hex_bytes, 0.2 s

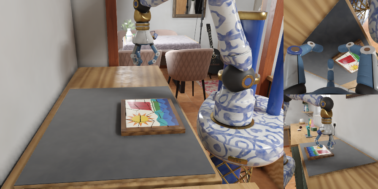R 5 264 1020, 1 100 -5, 37 -5 -93, 44, tips 0 -30 133, 25 15 133, -26 15 133. Base. Camera 407, 0 37 93, 100 0 0

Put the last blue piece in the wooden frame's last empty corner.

7FA7F37FF8048147FFB13800800800800800800800800800800800800
